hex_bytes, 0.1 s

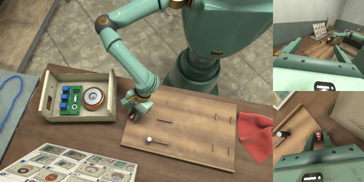R -52 849 250, -30 89 -35, -75 1 66, 30. L 588 488 297, -91 13 -40, -40 6 92, 110. Camera 892, -4 92 40, 100 4 0

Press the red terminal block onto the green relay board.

800800800800800800BAC800800800800800800000
